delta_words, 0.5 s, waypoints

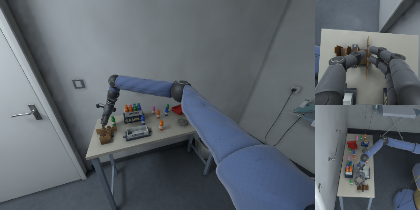R -417 494 676, -42 90 -9, -30 -5 95, 7, tips 0 -16 177, 15 14 178, -15 14 178. Base. Head -19 26. Camera 596, 0 44 90, 100 0 0

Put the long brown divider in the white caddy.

R left 1 down 41 away 4 tipaway 0t500500500i500500500m500500500 B500500500
